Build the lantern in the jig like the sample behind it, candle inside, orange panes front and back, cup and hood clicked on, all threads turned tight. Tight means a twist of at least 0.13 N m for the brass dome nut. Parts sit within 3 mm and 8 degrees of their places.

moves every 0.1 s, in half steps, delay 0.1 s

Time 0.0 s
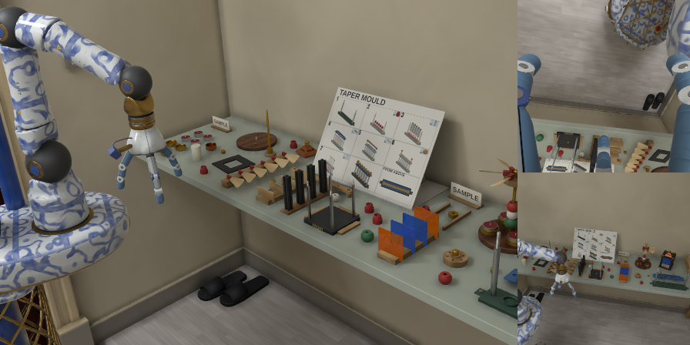C525 R428656577499600500465500594142t500418647i571541647m429541647e358562602

hold
B502500501
B507500505
B514501510
B522501516
B528502520
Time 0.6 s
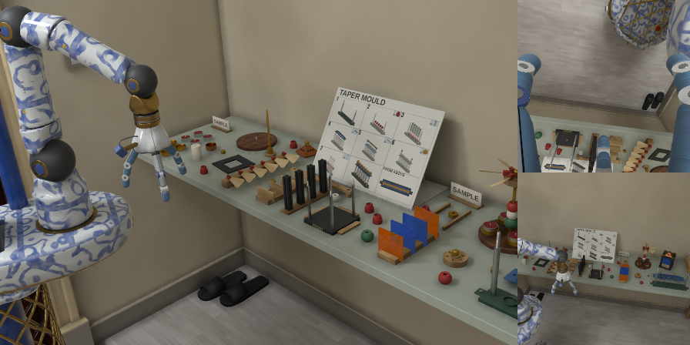C525 R433656581500600500463500593142t500418647i571541647m429541647e363562605

B534502524
B539503528
B543503531
B546503533
B548504535
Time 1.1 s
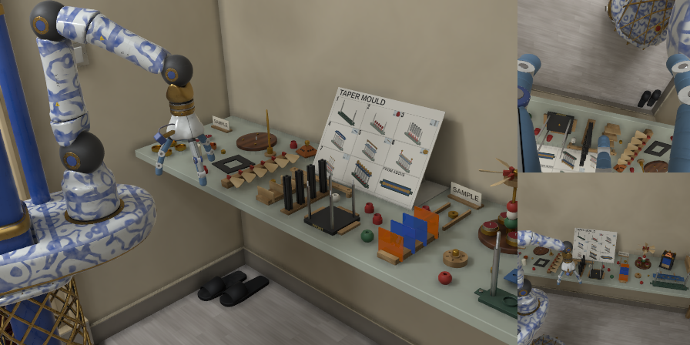C525 R453656600500600500453500588142t500418647i571541647m429541647e381562616

B549504535
B548504534
B547503534
B545503533
B541503530
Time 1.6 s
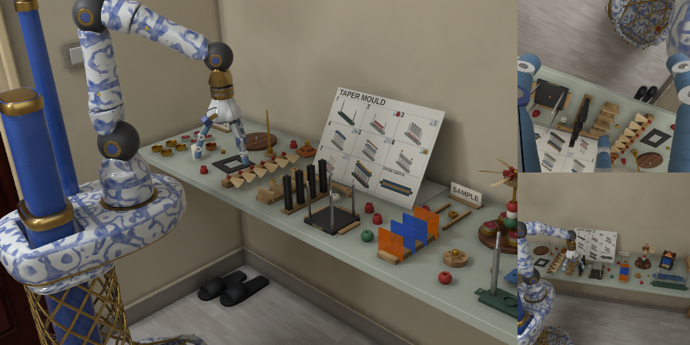C525 R475656625499600500442500582142t500418647i571541647m429541647e401562632

B537503526
B532502522
B525501518
B518501513
B511501508
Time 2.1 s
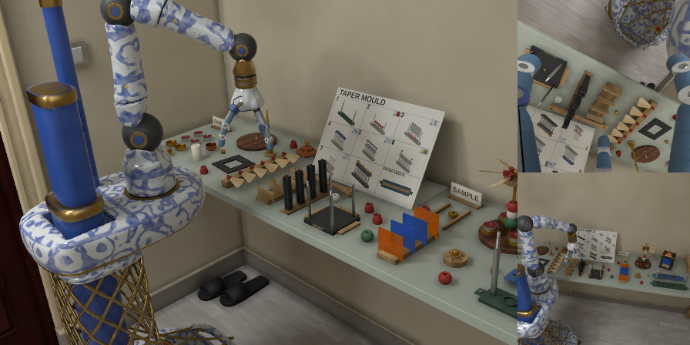C525 R486656641499600500436500577142t500418647i571541647m429541647e412562643

hold
hold
hold
hold
R500500503
